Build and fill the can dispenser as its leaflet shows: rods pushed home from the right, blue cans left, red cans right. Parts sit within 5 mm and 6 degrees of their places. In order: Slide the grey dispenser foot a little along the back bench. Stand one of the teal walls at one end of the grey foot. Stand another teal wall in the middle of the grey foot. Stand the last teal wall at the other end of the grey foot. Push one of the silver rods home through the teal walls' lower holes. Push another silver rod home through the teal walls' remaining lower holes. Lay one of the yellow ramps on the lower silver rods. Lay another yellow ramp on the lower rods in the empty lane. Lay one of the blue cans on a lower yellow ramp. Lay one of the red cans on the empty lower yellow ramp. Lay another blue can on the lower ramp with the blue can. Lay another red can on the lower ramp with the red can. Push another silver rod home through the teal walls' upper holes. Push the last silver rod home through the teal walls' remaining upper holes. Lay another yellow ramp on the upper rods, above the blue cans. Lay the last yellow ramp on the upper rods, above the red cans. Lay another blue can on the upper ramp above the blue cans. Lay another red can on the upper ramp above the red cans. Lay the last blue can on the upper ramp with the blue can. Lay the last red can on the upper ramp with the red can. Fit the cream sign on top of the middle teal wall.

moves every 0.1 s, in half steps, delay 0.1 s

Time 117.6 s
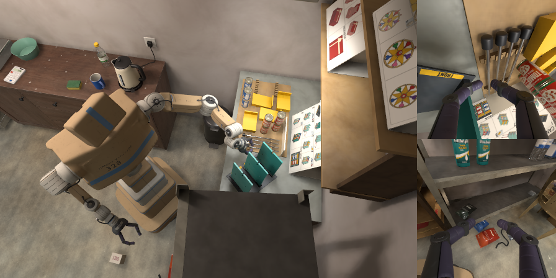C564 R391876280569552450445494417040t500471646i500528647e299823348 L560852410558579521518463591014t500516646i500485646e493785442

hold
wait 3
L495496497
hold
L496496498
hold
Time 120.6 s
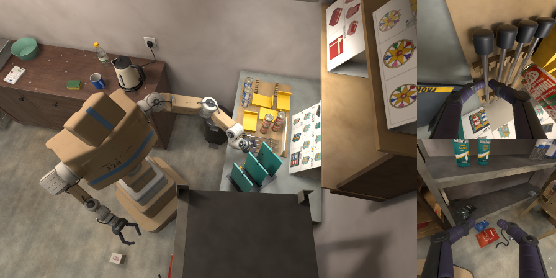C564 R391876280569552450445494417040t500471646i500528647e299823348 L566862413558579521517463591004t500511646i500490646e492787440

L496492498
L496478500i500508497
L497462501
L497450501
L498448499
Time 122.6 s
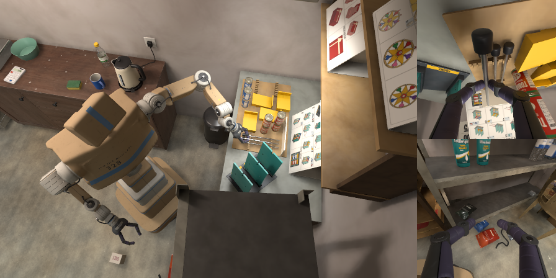C564 R391876280569552450445494417040t500471646i500528647e299823348 L552847423561578489525494597002t500510645i500491646e482768475

L413460495480482521500
L421464487479484523500
L428472488473490522500e472454524
L432480488468494520500
L436486486464498518500
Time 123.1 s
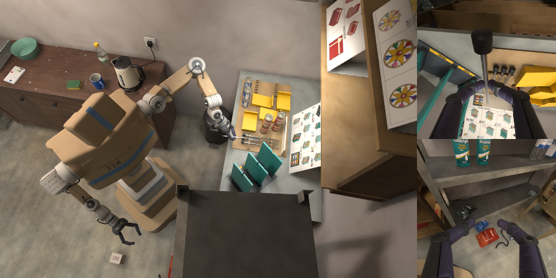C564 R391876280569552450445494417040t500471646i500528647e299823348 L531839422550584478512518598002t500510645i500491646e476753482

L437492482462500517500
L442494478463502515500
L444496474464502513500
L442498469464502513500
L441502462462502513500
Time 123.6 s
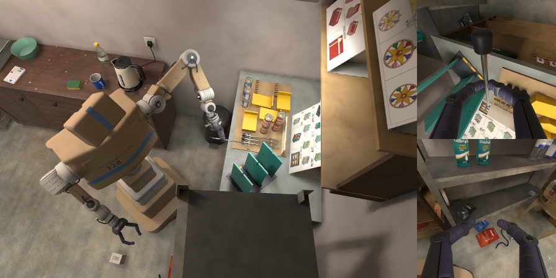C564 R391876280569552450445494417040t500471646i500528647e299823348 L515837416538579452507549587002t500510645i500491646e468744487

L438506453462502513500
L436510441464500513500
L433516428466498514500
L434520418469496513500
L439520416473496513500
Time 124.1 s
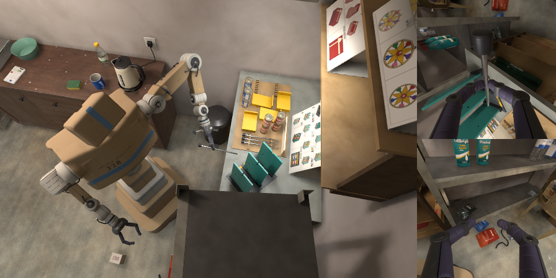C564 R391876280569552450445494417040t500471646i500528647e299823348 L499840401530564429499575567002t500510645i500491646e471751486

L443520409476494513500
L452518404479492512500
L461514400483488512500
L471508396487486512500
L490498394495482511500
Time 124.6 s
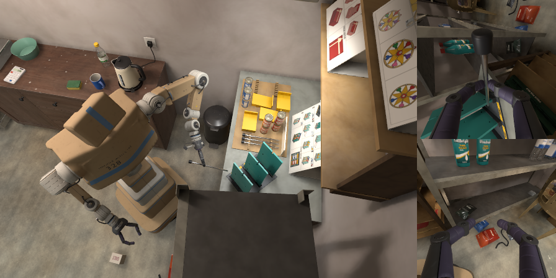C564 R391876280569552450445494417040t500471646i500528647e299823348 L486845377528551419486586549002t500510645i500491646e480776476

L508488394499480511500e527560420
L527476402505478512500
L543468410511478510500
L555474431509484504500
L564482449506492501500
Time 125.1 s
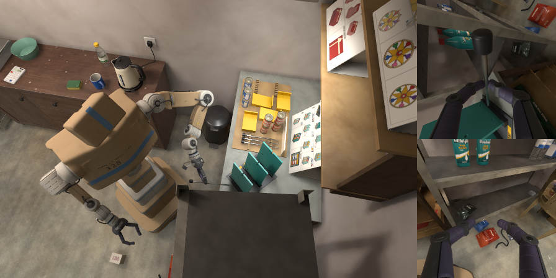C564 R391876280569552450445494417040t500471646i500528647e299823348 L490842350537555425468583546002t500510645i500491646e487789455

L562492462504496500500
L553498466503496499500
L537504467504490496500e509504455
L519508467506484492500e504514442
L504512469508482488500
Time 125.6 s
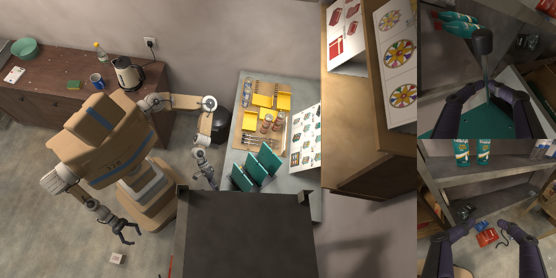C564 R391876280569552450445494417040t500471646i500528647e299823348 L505841339543557430466582546002t500510645i500491646e492787443

L498512472510480489500
L497514474510480489500
L497514474508480488500
L497512474508480488500
L497512474508480488500
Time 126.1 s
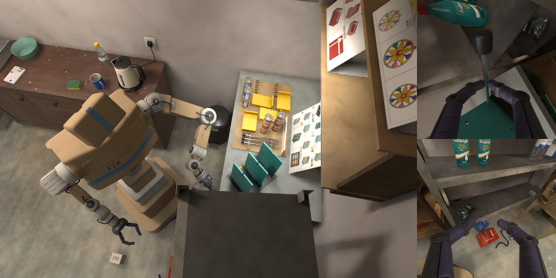C564 R391876280569552450445494417040t500471646i500528647e299823348 L507846331559557443466582547002t500510645i500491646e490793427

L497514474508482488500
L497512474508482488500
L497510479507484490500
L496506485504488493500
L497502492502494496500
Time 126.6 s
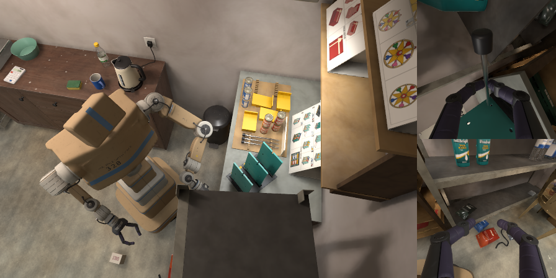C564 R391876280569552450445494417040t500471646i500528647e299823348 L507849325573554459466582547002t500510645i500491646e485797410

hold
hold
hold
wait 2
L500498504
hold
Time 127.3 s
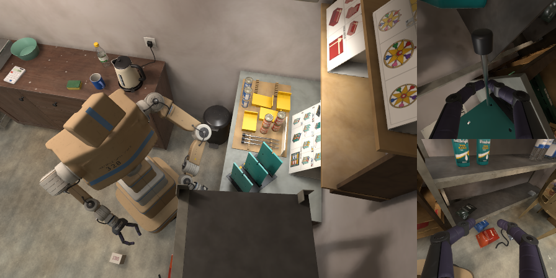C564 R391876280569552450445494417040t500471646i500528647e299823348 L507850323575553461466582547002t500510645i500491646e484797407

hold
hold
L503502504
L504506504
L505508507501498498500
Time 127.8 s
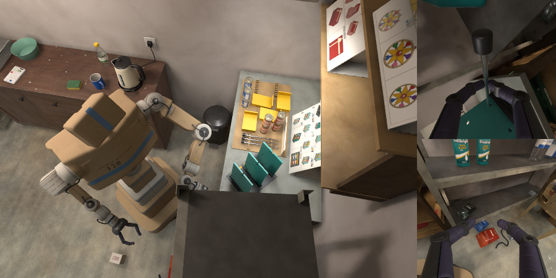C564 R391876280569552450445494417040t500471646i500528647e299823348 L508851324575553461466582547002t500510645i500491646e484797408

L505506507
L505506507
L505506507
L504504504
hold
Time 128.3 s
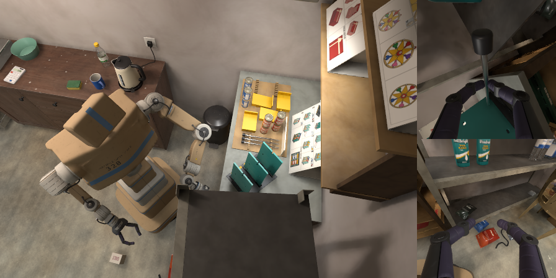C564 R391876280569552450445494417040t500471646i500528647e299823348 L510853326576553462466582547002t500510645i500491646e484797408

hold
hold
L498496504501500498500
hold
L501498503
L505498503
